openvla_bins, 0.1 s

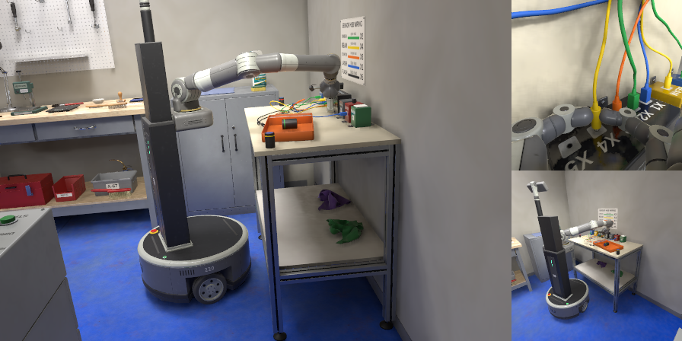R 377 -330 2215, 10 60 79, 1 -80 60, 7, tips 0 -17 157, 30 124 158, 0 13 159, -30 126 155. Base. Camera 1274, -8 -95 -30

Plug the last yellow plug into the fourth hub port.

130 128 128 128 128 128 0 128 128 128 128 128 128 128 128 128 128 128 128 128 128 128
